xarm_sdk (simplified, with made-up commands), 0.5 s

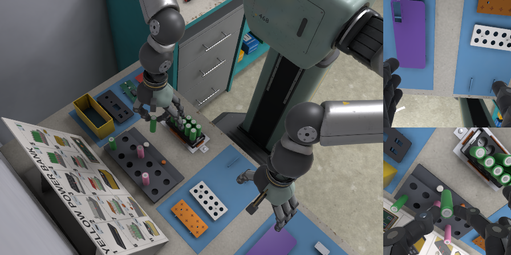R 523 -86 139, 7 0 -100, -70 71 -5, 13, tips 0 -16 145, 23 78 145, 0 14 146, -23 78 145. L 490 278 156, 0 0 -100, -1 -100 0, 123, tips 0 71 145, 23 -69 147, 0 -69 147, -23 -69 147. Base. Camera 853 336 968, -40 -34 -85, -72 69 6
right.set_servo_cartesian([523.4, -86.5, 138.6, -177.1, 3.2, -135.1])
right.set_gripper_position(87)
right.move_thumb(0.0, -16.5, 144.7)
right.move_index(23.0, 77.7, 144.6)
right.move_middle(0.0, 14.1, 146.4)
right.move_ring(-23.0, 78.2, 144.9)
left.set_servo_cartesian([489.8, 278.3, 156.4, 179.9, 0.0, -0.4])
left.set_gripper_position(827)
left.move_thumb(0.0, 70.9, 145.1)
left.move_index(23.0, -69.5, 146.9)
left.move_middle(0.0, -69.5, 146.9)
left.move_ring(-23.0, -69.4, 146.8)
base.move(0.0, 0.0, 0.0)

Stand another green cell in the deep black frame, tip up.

right.set_servo_cartesian([409.1, -76.0, 151.7, -172.8, 7.2, -134.8])
right.set_gripper_position(3)
right.move_thumb(0.0, -6.0, 140.8)
right.move_index(23.0, 77.7, 144.5)
right.move_middle(0.0, -1.9, 140.2)
right.move_ring(-23.0, 77.6, 145.2)
left.set_servo_cartesian([490.1, 278.2, 156.0, 180.0, 0.0, -0.4])
left.set_gripper_position(824)
left.move_thumb(0.0, 70.7, 145.2)
